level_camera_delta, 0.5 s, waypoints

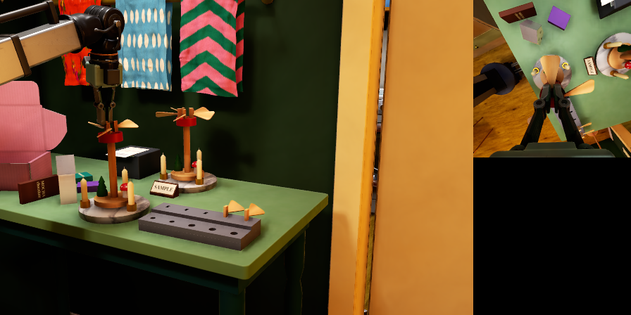R -322 190 1193, -8 99 11, 75 -1 66, 5. Base. Camera 426, 0 24 97, 100 0 0

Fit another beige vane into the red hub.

R502500498504500504496 B500500500
